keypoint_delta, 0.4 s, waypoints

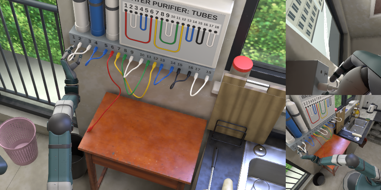R -259 1234 1266, 55 -51 66, -77 -61 18, 14, tips 15 27 124, 15 68 125, 6 43 71. Base. Camera 1649, 3 78 63, 100 -4 0

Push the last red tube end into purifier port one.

R484509399484588544479584555t500500500i500499500m500500502 B500500500
